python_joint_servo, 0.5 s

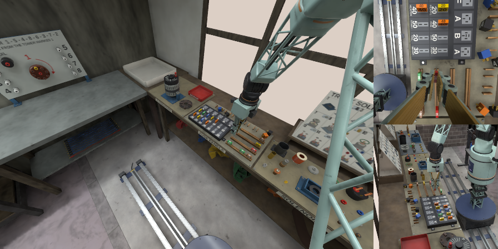R joints -36 39 110 -1 31 -45, 618 423 72, 0 0 -100, 99 -16 0, 7. Torso joints 155. Base. Camera 35 266 711, 47 48 -74, 71 -70 0
arm.servo_j([-0.626, 0.677, 1.919, -0.009, 0.548, -0.781])
arm.gripper.move(0.007)
torso.move(0.155)
base.move(0.000, 0.000, 0.000)

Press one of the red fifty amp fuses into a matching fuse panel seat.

arm.servo_j([-0.714, 0.707, 1.841, 0.003, 0.595, -0.038])
arm.gripper.move(0.000)
